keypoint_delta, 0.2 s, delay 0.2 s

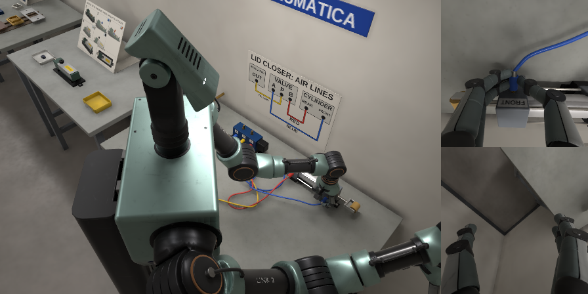R 481 872 344, 0 100 0, -7 0 100, 126, tips 0 -75 146, 12 74 147, -12 74 147. L 390 1117 764, 7 99 7, -69 0 72, 8, tips 0 12 144, 12 -12 146, -12 -14 146. Base. Camera 1173, -1 73 68, 100 1 0

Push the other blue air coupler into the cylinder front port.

R500500500 L509499509507500495497500506t500474485i500522490m500523488 B500500500
